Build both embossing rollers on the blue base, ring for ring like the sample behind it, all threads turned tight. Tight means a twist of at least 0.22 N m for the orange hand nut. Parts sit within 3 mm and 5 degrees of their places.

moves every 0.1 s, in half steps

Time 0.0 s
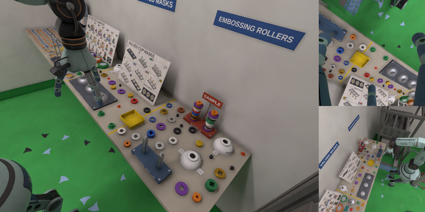C540 R445579358499600500425500566142t500418647i571541647m429541647e379489310

hold
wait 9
B503498499
B512492495
B524485491
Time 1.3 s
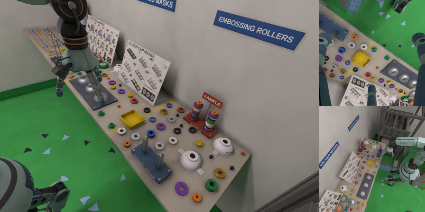C540 R449578358500600500425500567142t500418647i571541647m429541647e381489311

B536478487
B544472484
B549468482
B550467482
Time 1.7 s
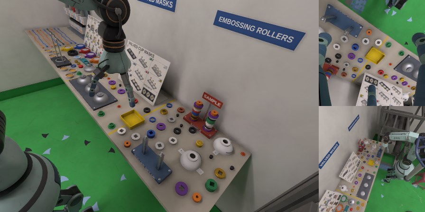C540 R475579361499600500429500570142t500418647i571541647m429541647e402489316

B549468482
B544472483
B537477486
B527483490
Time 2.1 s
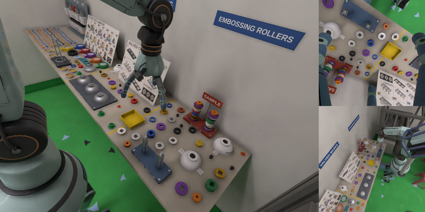C540 R499579362499600500432499574142t500418647i571541647m429541647e425489321

B516490494
hold
hold
hold
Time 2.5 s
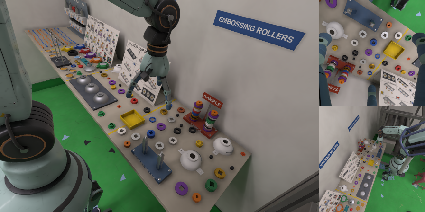C540 R501578362499600500433500574142t500418647i571541647m429541647e430489322

hold
hold
hold
hold
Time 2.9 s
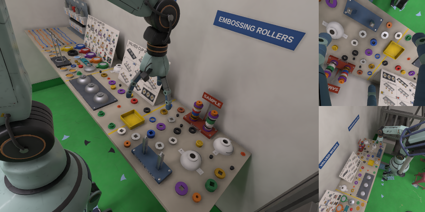C540 R501579362499600500433500574142t500418647i571541647m429541647e429489322

R506516513500498500500t500503500i497498500m503498500
R513534528500496500500t500512500i490494500m510494500
R519546537500496500500i490494500m510494500
R521550540500496500500t500510499i491495499m509495499
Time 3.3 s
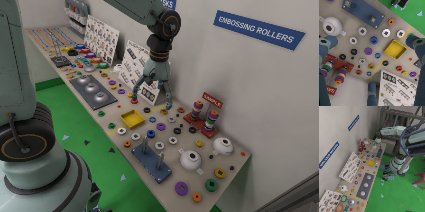C540 R504586368499600499431500572125t500429647i561535647m439535647e435490326

R520552542501494498500t500507499i491495499m509495499
R520552542501494498500t500506500i490495500m510495500
R519552541500494500500t500505500i489494500m511494500
R521552540500494500500t500506500i489494500m511494500
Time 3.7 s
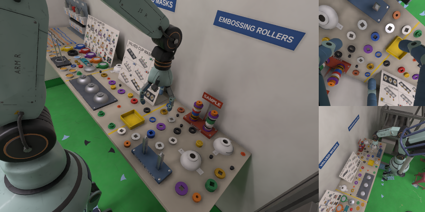C540 R509598378499600499428500569102t500437646i549529647m451529647e445493333

R520552542503496499500t500507500i490494500m510494500
R519552541503496499500t500508500i491495500m509495500
R520552539501494498500t500509500i496497500m504497500
R520554539501494498500t500509500i497498500m503498500
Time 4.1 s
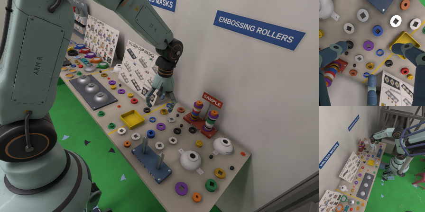C540 R512608386499600500425500566083t500445646i541524647m459524647e455498341

R520556539501494498500t500509500
R517556535t500501500i494497499m506497499
R515558532500496500500t500507500i486492498m514492498
R513562528500494500500t500503500i497498500m503498500
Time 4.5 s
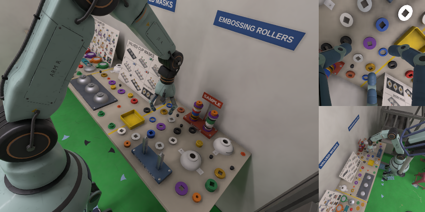C540 R517622394499600499423500563064t500454647i532519646m468519646e463505350

R512564525501494498500i504502501m496502501
R510564521501494498500
R510566518503494499500
R507568514503494499500
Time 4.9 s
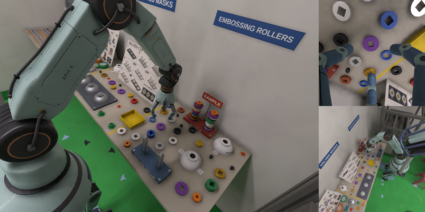C540 R519635399499600500420500560072t500455646i538522647m462522647e471513357

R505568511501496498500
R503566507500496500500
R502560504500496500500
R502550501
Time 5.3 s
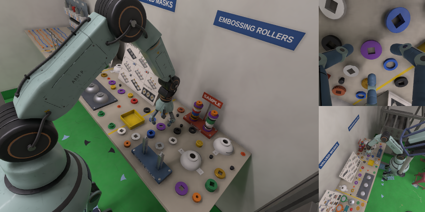C540 R520651400499600500418500557073t500455646i539522647m461522647e477522362

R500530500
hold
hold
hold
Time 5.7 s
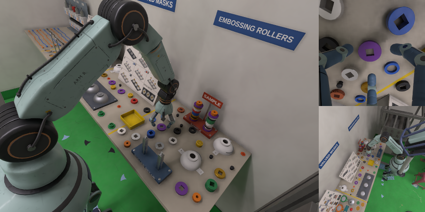C540 R520654400500600500418500557073t500455646i539522647m461522647e478524364

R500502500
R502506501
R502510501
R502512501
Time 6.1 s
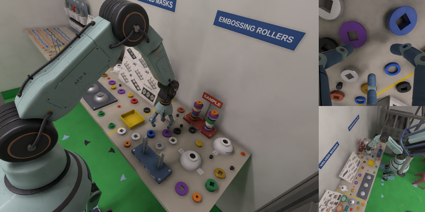C540 R520655400500600500418500557073t500455646i539522647m461522647e478525364

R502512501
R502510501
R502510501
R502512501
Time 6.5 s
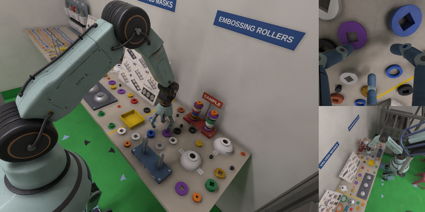C540 R520658401500600500418500557073t500455646i539522647m461522647e480526365

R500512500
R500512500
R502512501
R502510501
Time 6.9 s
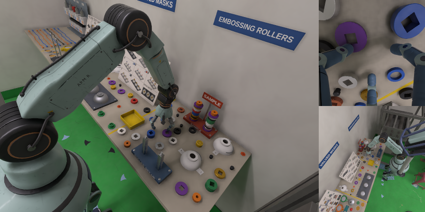C540 R520660401500600500418500557073t500455646i539522647m461522647e481528366

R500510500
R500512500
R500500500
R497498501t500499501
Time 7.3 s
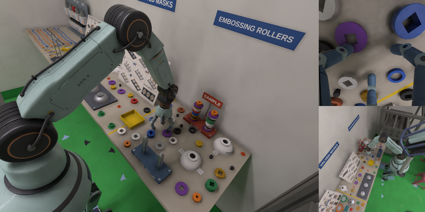C540 R520661401500600500418500557073t500455646i539522647m461522647e481529366

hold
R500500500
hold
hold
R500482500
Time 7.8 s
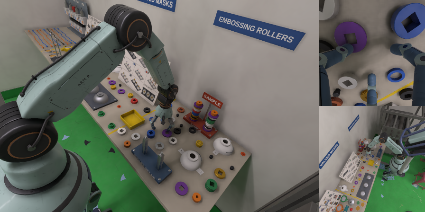C540 R520661401500600500418500557073t500455647i539522647m461522647e481529366

R502462497500498500500
R509444487500492500500
R518440473500484500500
R531464456500478500500
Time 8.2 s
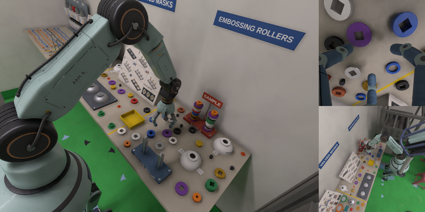C540 R522650398500600500415500552073t500455647i539522647m461522647e478522361

R541498445500478500500
R532524459500486500500
R517532478
R504522493
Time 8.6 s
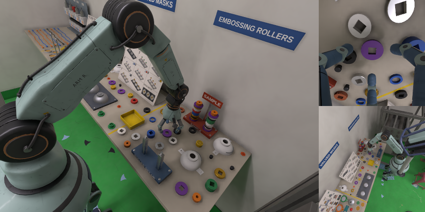C540 R529652390500600501409499542073t500455647i539522647m461522647e482523358

R500506500498500499500
R500502500
hold
R500500500
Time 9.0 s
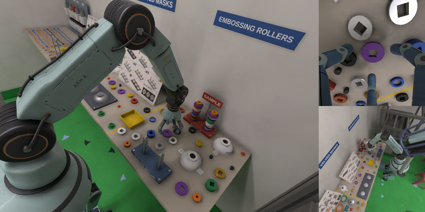C540 R529654389500600500409500542073t500455647i539522647m461522647e483524358

hold
R500502500
R500508500
R500512500
R499512502
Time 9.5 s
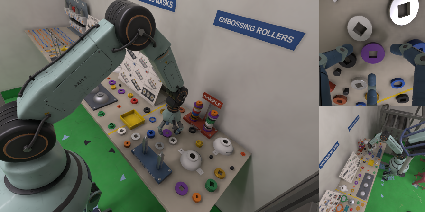C540 R529655389500600500409500542073t500455647i539522647m461522647e483525358

R499510502
R500510500
R500510500
R500512500
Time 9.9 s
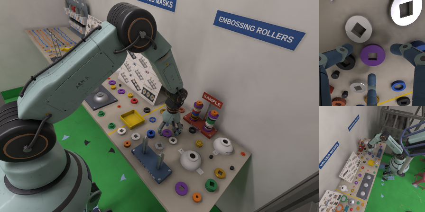C540 R529657389500600500409500542073t500455647i539522647m461522647e484526359

R500512500
R500512500
R499510502
R499510502
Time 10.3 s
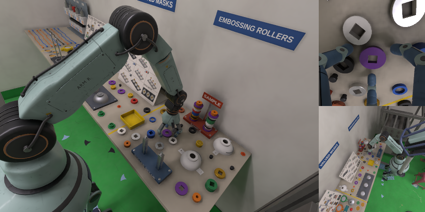C540 R529660390500600500409500542073t500455647i539522647m461522647e485528360

R500512500
R500512500
R500510500
R500510500
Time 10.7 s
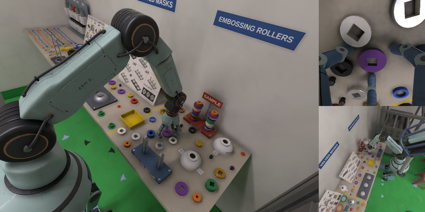C540 R529662390500600500409500542073t500455647i539522647m461522647e486529361

R500500500
hold
hold
hold
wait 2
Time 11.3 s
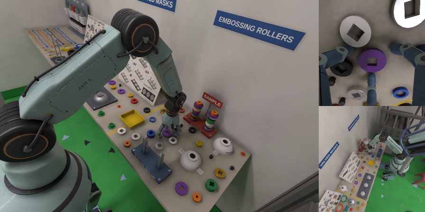C540 R529662390500600500409500542074t500455647i539522647m461522647e486529361

R500496500t500505500i496498500m504498500
R500494500
R500494500t500505500i496498500m505498500
R500498500t500506500i496498500m505497500
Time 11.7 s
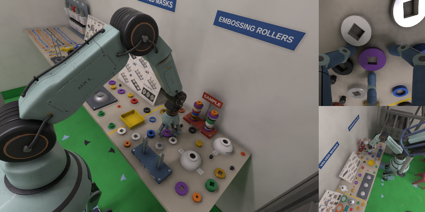C540 R529661390500600500409500542065t500460647i535520647m465520647e485529360

Rt500506500i496497500m505497500
Rt500506500i495497500m505497500
Rt500506500i495497500m505497500
Rt500506500i495498500m505497500
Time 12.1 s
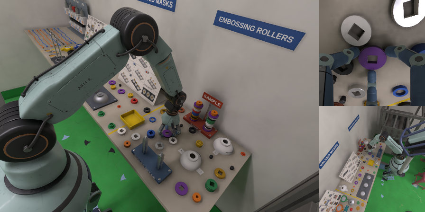C540 R529661390500600500409500542051t500468647i530517647m471517647e485529360

Rt500506500i495498500m505497500
Rt500506500i495497500m505497500
R500498500t500502500i499499500m501499500
Rt500505498i494496498m507496498
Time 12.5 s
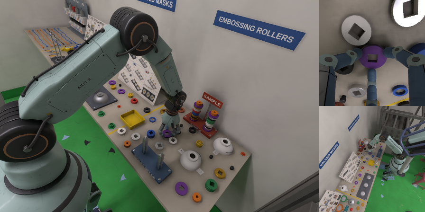C540 R529661390500600500409500542044t500472647i527516647m474515647e485529360

Rt500508497i491495497m510495497
Rt500508497i490494496m510494496
Rt500506498i490495497m510495496
Rt500507498m511494496
Rt500508497i488494496m512494495
R500500500t500509497i487493495m513493495
R500480500t500510496i486492494m514492494
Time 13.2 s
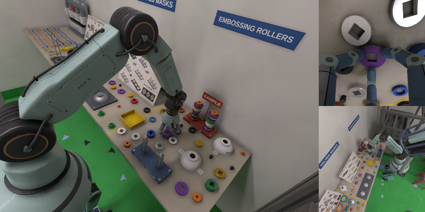C540 R529660390500600500409500542038t500475646i525514646m476513646e485528360

R500452500t500511496i485492494m515492494
R498422496500510500500t500512495i484491493m517491493
R495402489500524500500
R494396477500532500500
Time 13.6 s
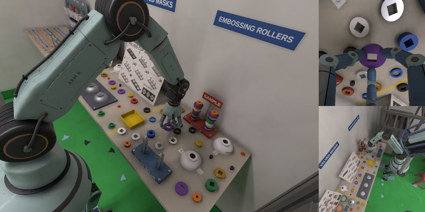C540 R528642388501600500415500553038t500475646i525514646m476513647e479519355

R491400463500534500500
R487410443500536500500
R482426426499536502500
R479444412501536503500
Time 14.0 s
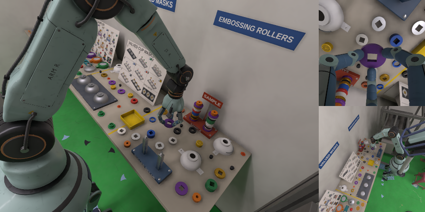C540 R525624374501600500432500574038t500475646i525514646m476513647e468505344

R476462402501536503500
R475478397499536502500
R474490394497538501500
R474498394497536501500
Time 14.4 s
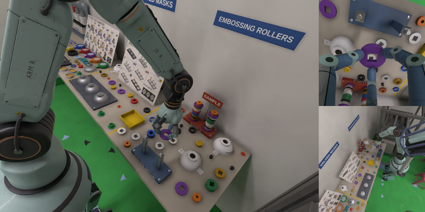C540 R519620352500600500456500590038t500475646i525514646m476513647e459498334

R475502397499534502500
R478510416500528500500
R487516443498522499500
R494512472497512501500
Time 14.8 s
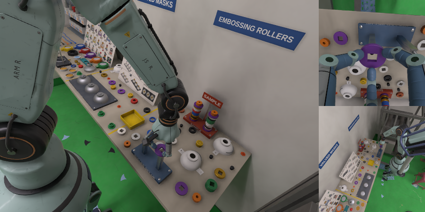C540 R516622336500600501474499597038t500475646i525514646m476513647e456496328

R498506492
hold
hold
R504506505
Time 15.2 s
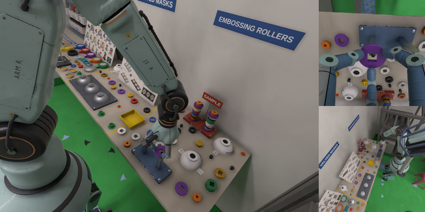C540 R516622335500600500474500597038t500475646i525514646m476513647e456496328

R506514509500498500500
R506520509500496500500
R502520504
R499520502
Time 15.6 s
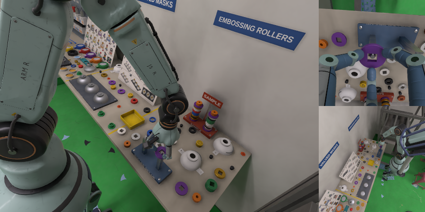C540 R516627337500600500473500596038t500475646i525514646m476513647e460497329

R500522500
R500528500
R500536500
R500548500
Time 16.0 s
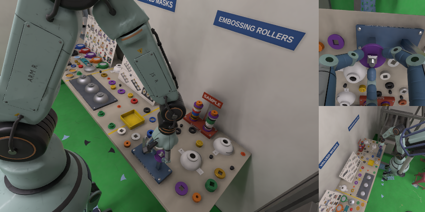C540 R516634337500600500473500596038t500475646i525514646m476513647e465500330

R500560500
R500564500
R500562500
R498552499
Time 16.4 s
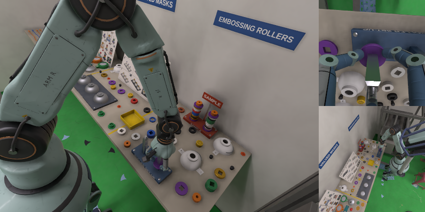C540 R516648337500600500473500596038t500475646i525514646m476513647e476507332

R498538499
R500522500
hold
hold
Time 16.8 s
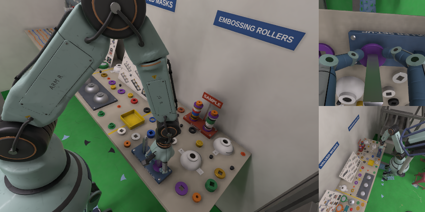C540 R516652337500600500473500596038t500476646i525514646m476513647e480510333

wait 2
Rt500506497i489494495m511494495
Rt500496500i498500499m501500499
Rt500489501i505504501m494504500
Rt500488501i507505501m493505500
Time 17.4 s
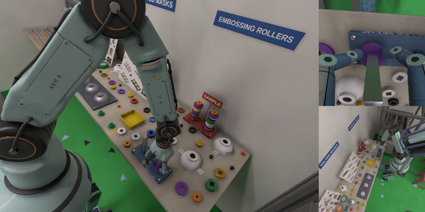C540 R516651337500600500473500596041t500472646i525514646m475514646e480510333

Rt500492501
Rt500497500i503502500
hold
R500496500
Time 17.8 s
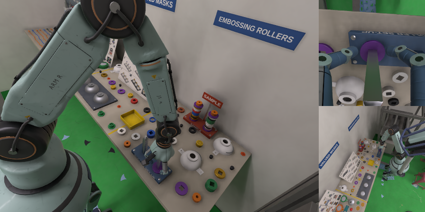C540 R516651337500600500473500596056t500464647i531518647m469518647e480510333

R500478500
R500456500
R499432502500496500500
R499414509500494500500
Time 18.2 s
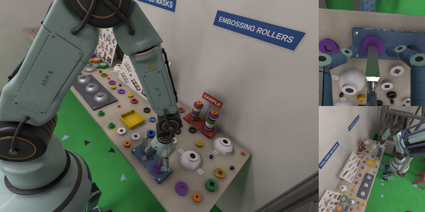C540 R516642337500600500472500596056t500464647i531518647m469518647e472504332

R502408523500492500500
R502416540499488502500
R503442564499488502500
R504474584500488500500
